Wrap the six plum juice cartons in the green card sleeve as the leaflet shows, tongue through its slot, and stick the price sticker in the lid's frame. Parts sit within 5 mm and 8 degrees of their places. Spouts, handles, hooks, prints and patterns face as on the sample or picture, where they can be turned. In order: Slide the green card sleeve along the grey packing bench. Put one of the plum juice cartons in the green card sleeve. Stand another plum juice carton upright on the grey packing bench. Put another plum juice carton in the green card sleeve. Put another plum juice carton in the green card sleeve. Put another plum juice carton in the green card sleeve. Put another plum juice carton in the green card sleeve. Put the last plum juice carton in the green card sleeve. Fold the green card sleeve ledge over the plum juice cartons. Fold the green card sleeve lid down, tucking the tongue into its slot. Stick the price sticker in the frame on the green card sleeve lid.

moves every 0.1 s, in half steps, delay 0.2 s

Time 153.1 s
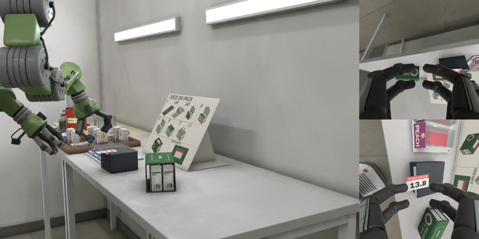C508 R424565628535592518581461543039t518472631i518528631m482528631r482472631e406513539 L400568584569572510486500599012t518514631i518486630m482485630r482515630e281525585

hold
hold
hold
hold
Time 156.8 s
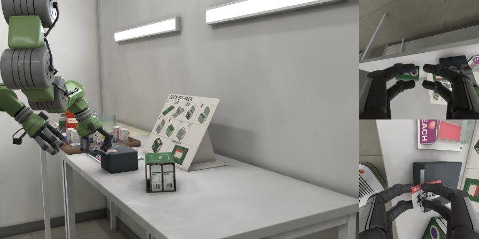C508 R425581628536591520580459544010t518486631i518511631m482512631r482488631e406519539 L401568585569572510486500599012t518514631i518486630m482485630r482515630e281524585

Rt500504500i500500499m500502500r500505500
Rt500505500i500500499
Rt500505500
Rt500500499i500497498m500499499r500501499
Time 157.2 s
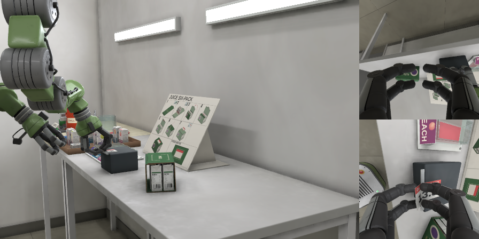C508 R425581628536591520580459543003t518490631i518509632m482512630r482493631e406519539 L401568584569572510486500599012t518514631i518486630m482485630r482515630e281524585

Rt500499499i500496498m500498499r500501499
R502498498
R504492499i500496499m500497500r500501500
R506484501498500502500i500497499
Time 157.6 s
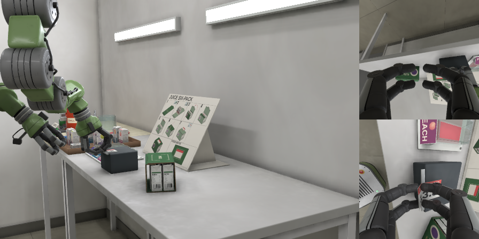C508 R425581628536591520580459544001t518493630i518509631m482512630r482496630e406519539 L401568585569572510486500599012t518514631i518486630m482485630r482515630e281524585

R511476504497500505500m500498499
R516468507497500505500r500502499
R520460508499500504500
R524456510499500504500
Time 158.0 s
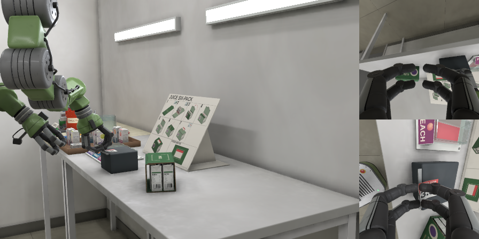C508 R426578629534592519581461544000t518492630i518507630m482510631r482495630e406518540 L401568585569572510486500599012t518514631i518486630m482485630r482515630e281524585

R522448510497500505500
R520442506497504505500i500499500
R527436491499524506500
R537440468500548510500
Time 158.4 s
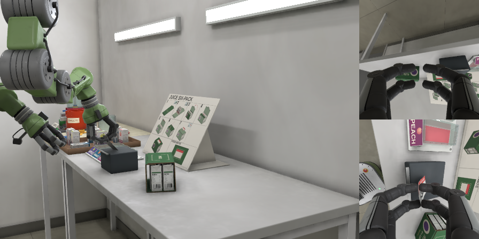C508 R430571630531593517582464545000t518492630i518507630m482510630r482496630e408514543 L401568585569572510486500599012t518514631i518486630m482485630r482515630e281524585

R556460442500570512500
R573486423500582512500e524498487
R583498413498588511500e526506485
R585500410498588509500e528502486
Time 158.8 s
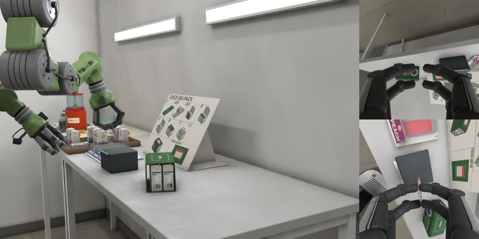C508 R438558625528596508594471518000t518492630i518507631m482510630r482496630e411509544 L401568585569572510486500599012t518514631i518486630m482485630r482515630e281524585

R583500413495588507500e528494488
R583498413494588503500e531494492
R583498413491588498500
R583500411489588496500
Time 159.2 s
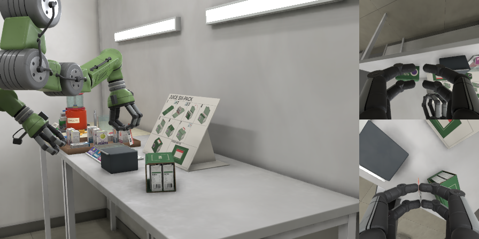C508 R455558607520598491588478458000t518492630i518507631m482510630r482496630e417509541 L401568584569572510486500599012t518514631i518486630m482485630r482515630e281525584

R583500411489588494500
R581500415486586490500
R568500428488572492500
R551498445491554494500
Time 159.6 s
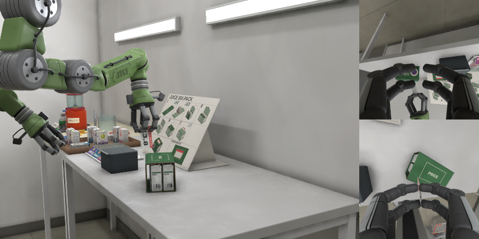C508 R473557588511596475545473415000t518492630i518507631m482510630r482496630e424507540 L401568585569572510486500599012t518514631i518486630m482485630r482515630e281525585

R527500468495528495500
hold
R499498496
R498498498500500500500
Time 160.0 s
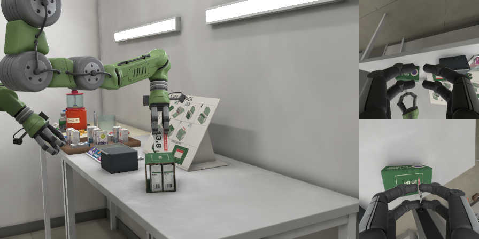C508 R484557577503594466507466406000t518492630i518507631m482510630r482496630e431505540 L401568584569572510486500599012t518514631i518486630m482485630r482515630e281525585

hold
hold
R499506494500504498500
R498512488499510496500
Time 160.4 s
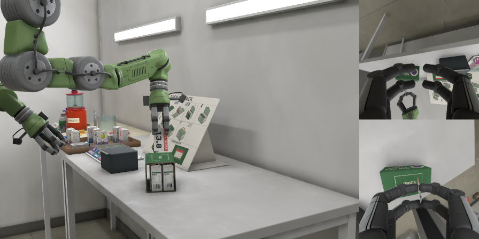C508 R484557576503594466507466406000t518492630i518507631m482510630r482496630e431505540 L401568584569572510486500599012t518514631i518486630m482485630r482515630e281525585

R495520483499516496500
R495526483501518496500
R494528491
R496526501504504497500
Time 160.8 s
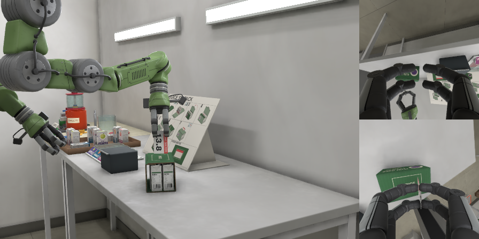C508 R483560575502594466500466406000t518492630i518507631m482510630r482496630e430508539 L401568585569572510486500599012t518514631i518486630m482485630r482515630e281525585

R498524513508500498500
R498524521513500502500i500498499
R498524523519500502500
R498524521523500502500
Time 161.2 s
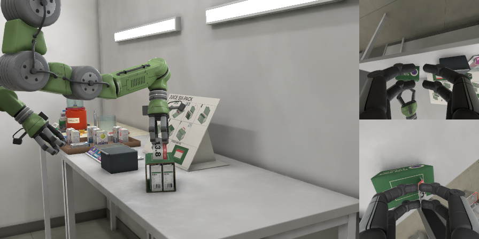C508 R483566575502595468495468405000t518492630i518507631m482510630r482496630e429513538 L401568584569572510486500599012t518514631i518486630m482485630r482515630e281525585

R497526515529500501500i500499499
R498524511531500500500
R497520507529500501500
R498514502523500502500
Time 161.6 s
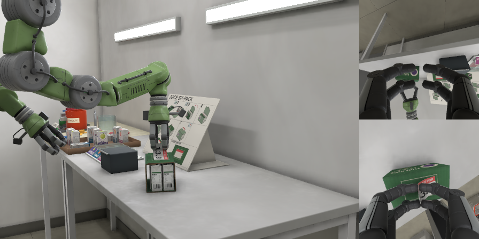C508 R482572580501599484495484401000t518492630i518507630m482510630r482496630e428519536 L401568585569572510486500599012t518514631i518486630m482485630r482515630e281525585

R500506500513500502500
hold
R500500500
hold
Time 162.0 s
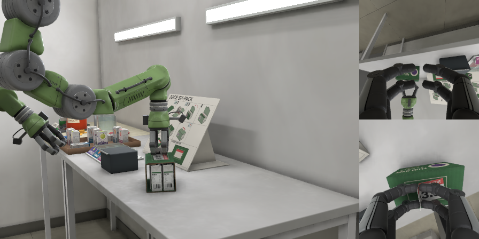C508 R482575582500600499495499400000t518492630i518507630m482510630r482496630e426525531 L401568584569572510486500599012t518514631i518486630m482485630r482515630e281525585

hold
hold
hold
R498498500
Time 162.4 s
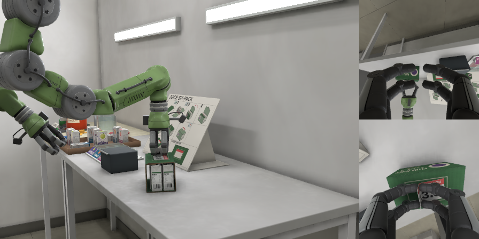C508 R482575582500600499495499400000t518492630i518507630m482510630r482496630e426525531 L401568584569572510486500599012t518514631i518486630m482485630r482515630e281525585

hold
hold
hold
R500502500510500500500i500499500m500499500r500501500
